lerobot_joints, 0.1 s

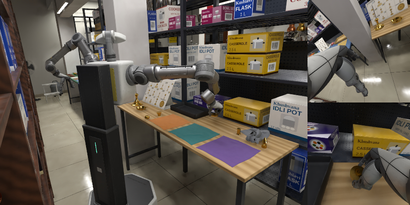R joints 25 95 -55 99 -137 27 -74, 540 -565 55, 31 29 -91, 68 -73 0, 33, tips 13 17 134, 16 84 135, 7 48 68, -11 47 60. L joints 136 76 94 102 -105 -84 -147, 100 650 271, 0 0 -100, -100 0 0, 104, tips 9 10 133, 25 -112 135, 7 -113 135, -11 -113 131. Torso joints 733. Base. Camera -915 -985 597, 79 54 -28, 55 -83 -6
{"right_j1.pos": 25.3, "right_j2.pos": 95.0, "right_j3.pos": -55.3, "right_j4.pos": 98.8, "right_j5.pos": -137.1, "right_j6.pos": 27.0, "right_j7.pos": -74.3, "right_grip.pos": 32, "right_thumb_x.pos": 13.1, "right_thumb_y.pos": 17.2, "right_thumb_z.pos": 133.6, "right_index_x.pos": 16.2, "right_index_y.pos": 83.7, "right_index_z.pos": 135.2, "right_middle_x.pos": 6.9, "right_middle_y.pos": 48.5, "right_middle_z.pos": 68.0, "right_ring_x.pos": -10.7, "right_ring_y.pos": 46.7, "right_ring_z.pos": 60.3, "left_j1.pos": 135.8, "left_j2.pos": 75.5, "left_j3.pos": 94.3, "left_j4.pos": 101.9, "left_j5.pos": -104.6, "left_j6.pos": -83.6, "left_j7.pos": -147.3, "left_grip.pos": 100, "left_thumb_x.pos": 8.8, "left_thumb_y.pos": 9.9, "left_thumb_z.pos": 133.1, "left_index_x.pos": 24.9, "left_index_y.pos": -112.5, "left_index_z.pos": 134.8, "left_middle_x.pos": 6.5, "left_middle_y.pos": -112.5, "left_middle_z.pos": 135.3, "left_ring_x.pos": -11.3, "left_ring_y.pos": -113.2, "left_ring_z.pos": 131.3, "t1.pos": 733.0, "forward.pos": 0.0, "left.pos": 0.0, "turn_left.pos": 0.0}

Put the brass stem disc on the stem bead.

{"right_j1.pos": 26.8, "right_j2.pos": 98.2, "right_j3.pos": -54.7, "right_j4.pos": 102.5, "right_j5.pos": -133.7, "right_j6.pos": 28.5, "right_j7.pos": -76.0, "right_grip.pos": 17, "right_thumb_x.pos": 12.1, "right_thumb_y.pos": 34.2, "right_thumb_z.pos": 130.6, "right_index_x.pos": 17.7, "right_index_y.pos": 66.6, "right_index_z.pos": 132.3, "right_middle_x.pos": 6.9, "right_middle_y.pos": 48.0, "right_middle_z.pos": 68.4, "right_ring_x.pos": -10.7, "right_ring_y.pos": 46.8, "right_ring_z.pos": 60.3, "left_j1.pos": 135.9, "left_j2.pos": 75.6, "left_j3.pos": 94.3, "left_j4.pos": 101.8, "left_j5.pos": -104.6, "left_j6.pos": -83.6, "left_j7.pos": -147.3, "left_grip.pos": 100, "left_thumb_x.pos": 8.8, "left_thumb_y.pos": 9.9, "left_thumb_z.pos": 133.1, "left_index_x.pos": 24.9, "left_index_y.pos": -112.5, "left_index_z.pos": 134.8, "left_middle_x.pos": 6.5, "left_middle_y.pos": -112.5, "left_middle_z.pos": 135.3, "left_ring_x.pos": -11.3, "left_ring_y.pos": -113.2, "left_ring_z.pos": 131.3, "t1.pos": 733.1, "forward.pos": 0.1, "left.pos": 0.0, "turn_left.pos": 0.0}
